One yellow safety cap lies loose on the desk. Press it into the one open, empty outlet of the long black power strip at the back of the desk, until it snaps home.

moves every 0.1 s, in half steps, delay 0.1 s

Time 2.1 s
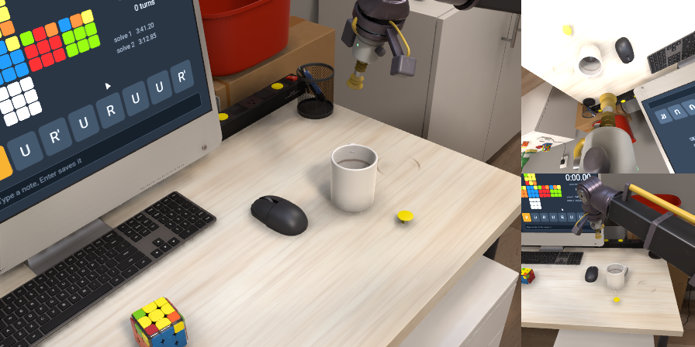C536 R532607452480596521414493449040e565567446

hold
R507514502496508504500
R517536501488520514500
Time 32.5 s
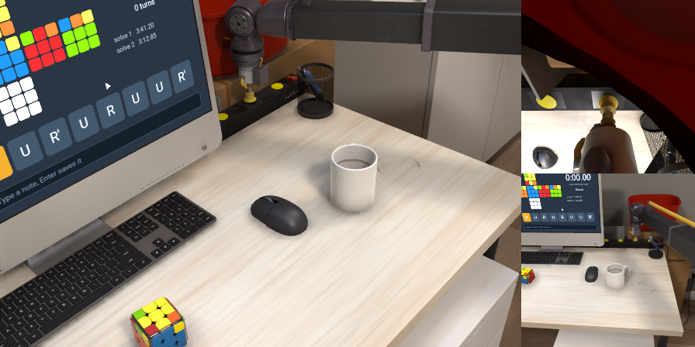C536 R488665544500600499550501587000e512616537

R497514500
R499518499
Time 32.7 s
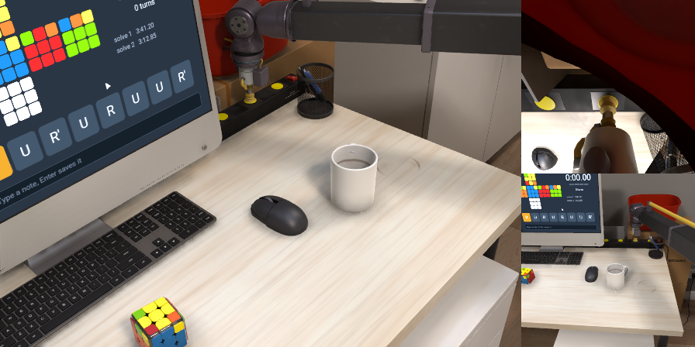C536 R488666544500600499550501587000e512616537

R499524499
R499530499
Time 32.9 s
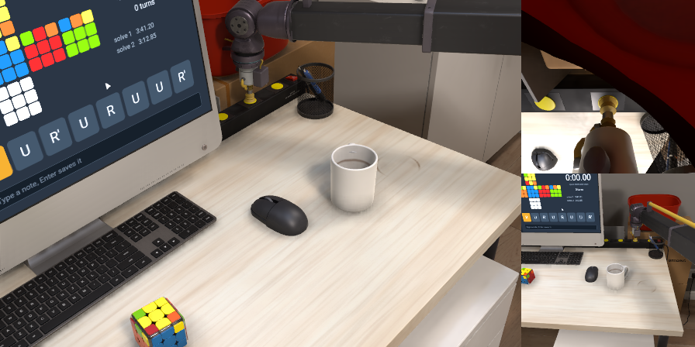C536 R488666544499600500550501587000e512617537

R497534500
R497538500
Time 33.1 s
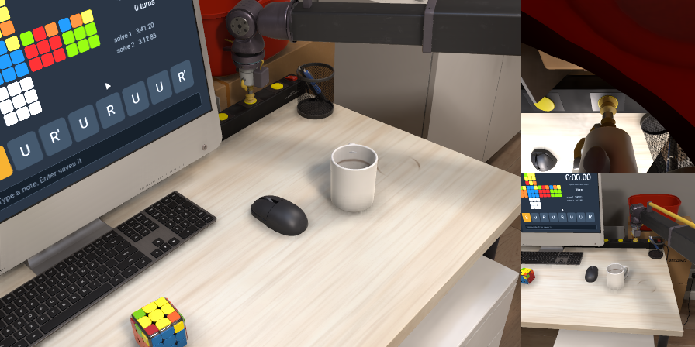C536 R488666544499600500550501587000e512617537

hold
hold
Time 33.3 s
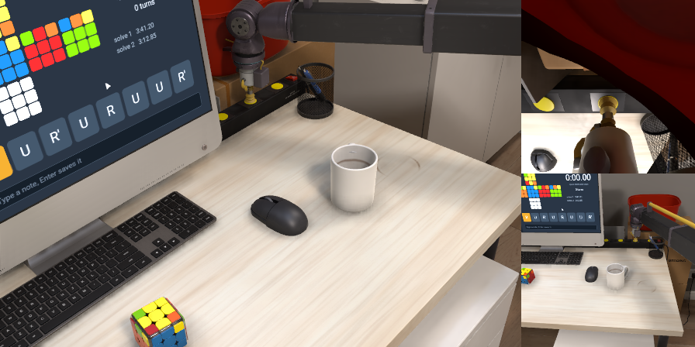C536 R488666544499600500550501587000e512617537

R497526500
R497516500
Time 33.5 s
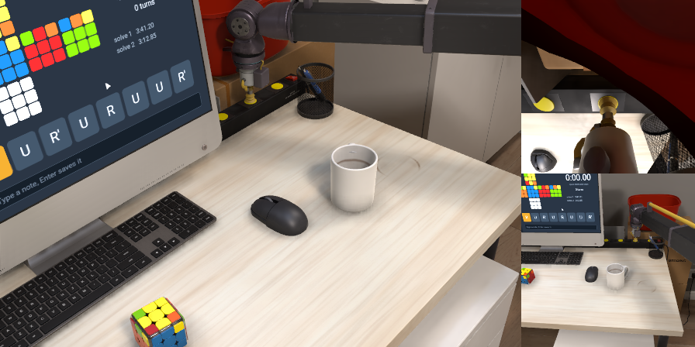C536 R488666544499600500550501587000e512618537

R499504499
R499496499
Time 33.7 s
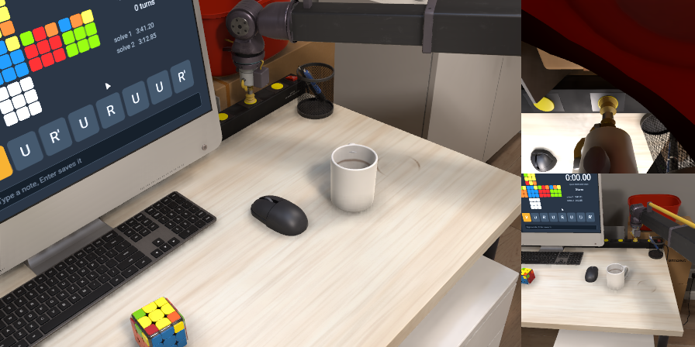C536 R488666544499600500550501587000e512617537

R499494499
hold
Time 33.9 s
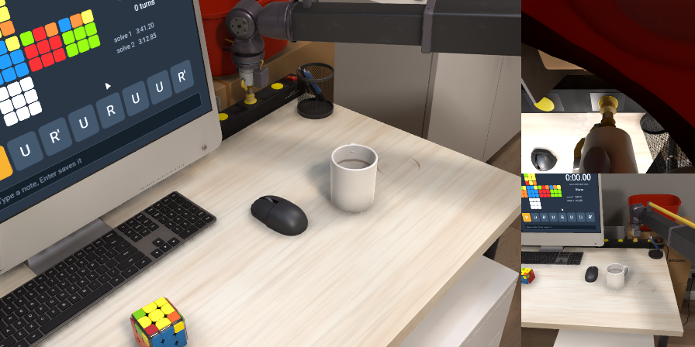C536 R488666544500600500550501587000e512617537

hold
R497496500500500500530
hold
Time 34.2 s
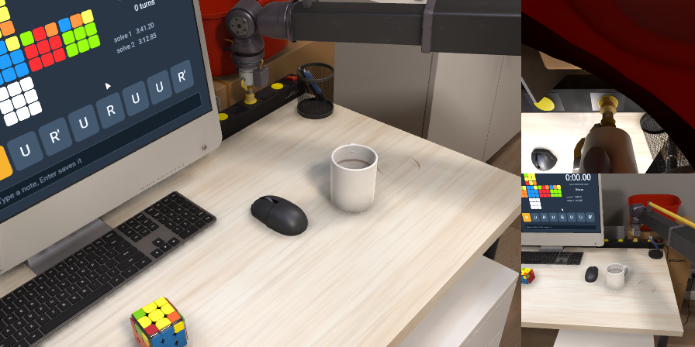C536 R488666544500600499550501587000e512616537

R499494499
R499488499
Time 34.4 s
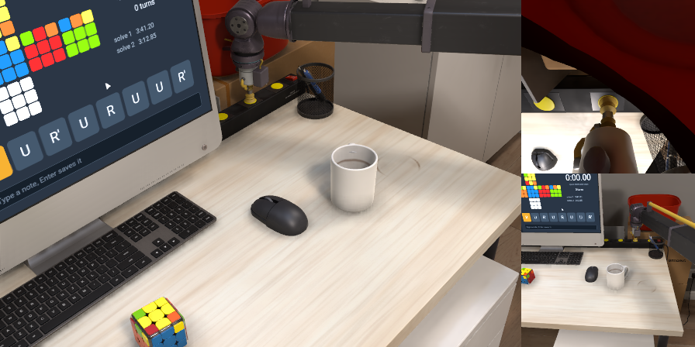C536 R488666544500600499550501587040e512616537

R499480499
R500466500503500503500
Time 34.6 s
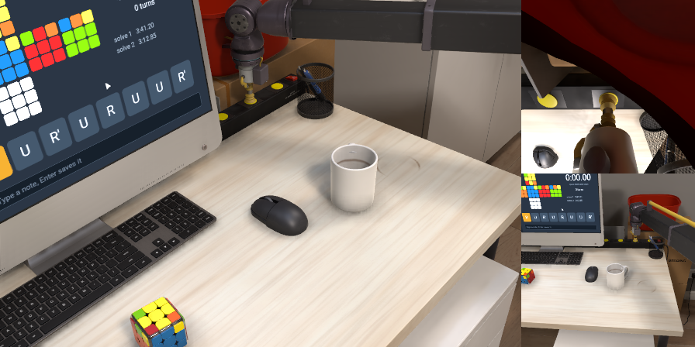C536 R488664544500600499550501587040e512615537

R504450499505500512500
R509444498507500523500
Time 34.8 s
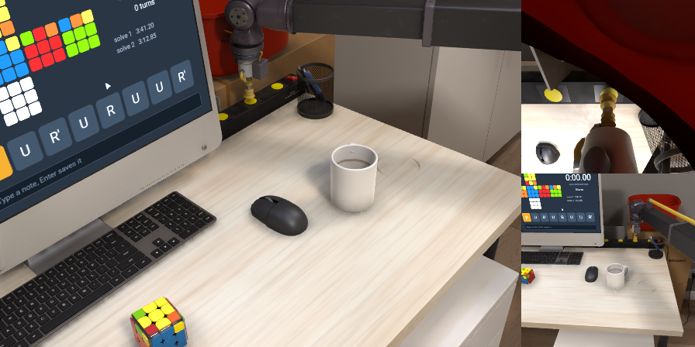C536 R488660544498600501550500587040e512612536

R512444495508500527500
R516450494510500529500
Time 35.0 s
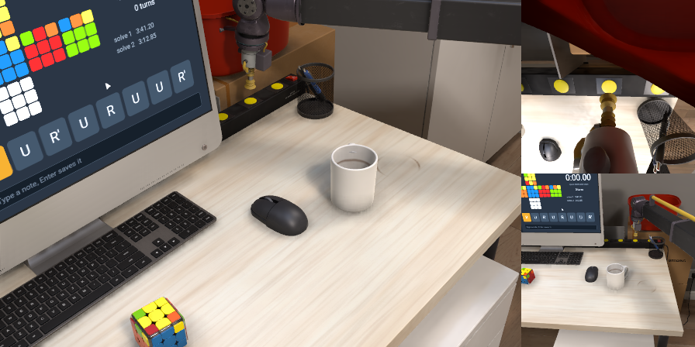C536 R489654544489599503550503587040e517607535

R519454494511500528500
R523454493511500528500
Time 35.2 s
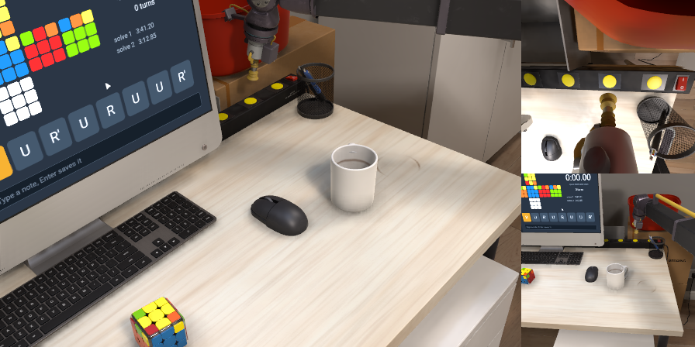C536 R491649543478597507550505587040e523603533

R523460493507500523500
R519470494505500514500
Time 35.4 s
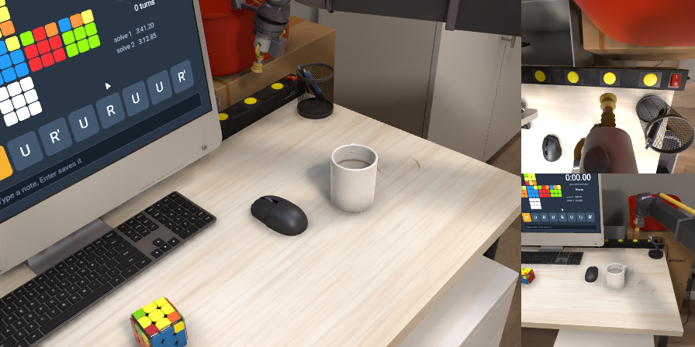C536 R493644542469594511549506587040e530600530

R509484498504500507500
hold
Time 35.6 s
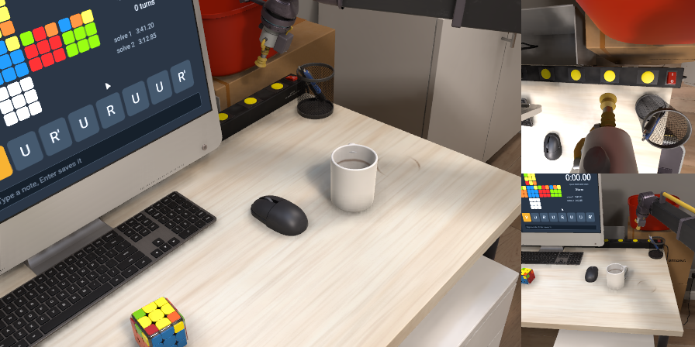C536 R495641542465593512549507587040e535597529

R500498500
hold
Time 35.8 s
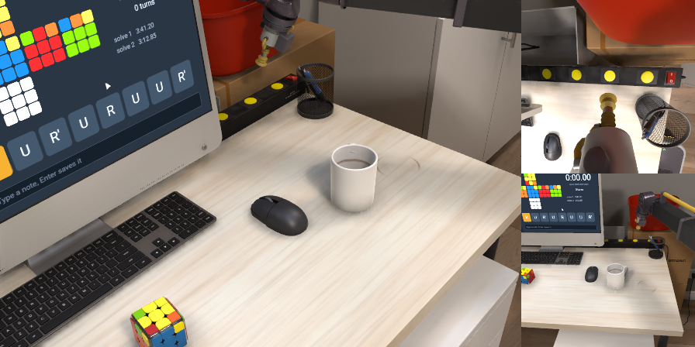C536 R495641542464593512549507587040e536597528

hold
hold
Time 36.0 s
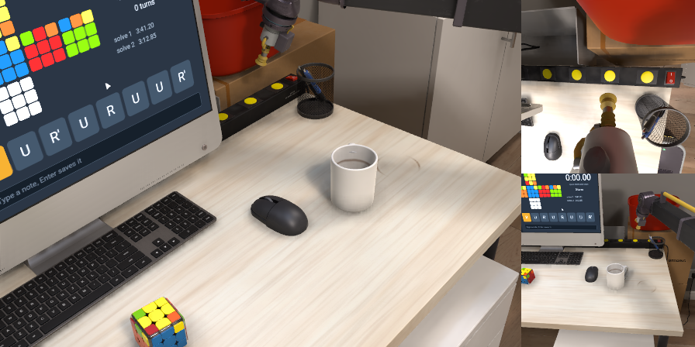C536 R495640542464593512549507587040e536597528

hold
hold
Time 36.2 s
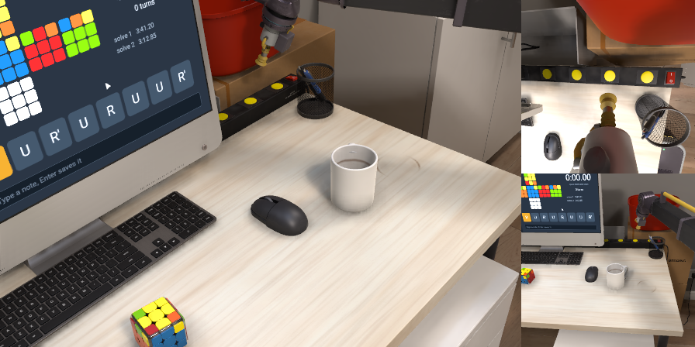C536 R495640542464593512549507587040e536597528

hold
hold
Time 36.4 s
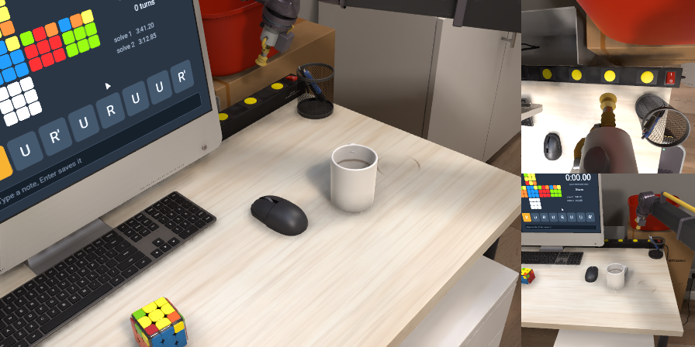C536 R495640542465593512549507587040e536597528

hold
hold
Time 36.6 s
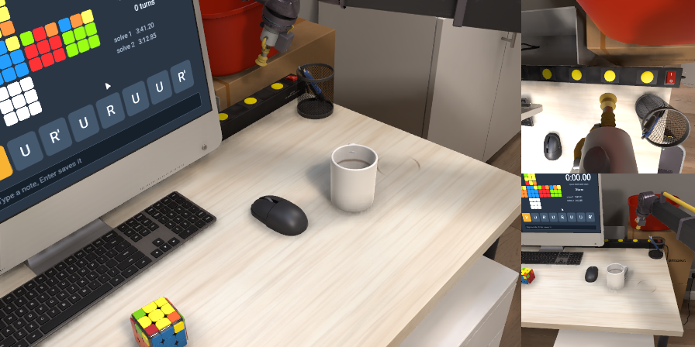C536 R495640542465593512549507587040e536597528

done
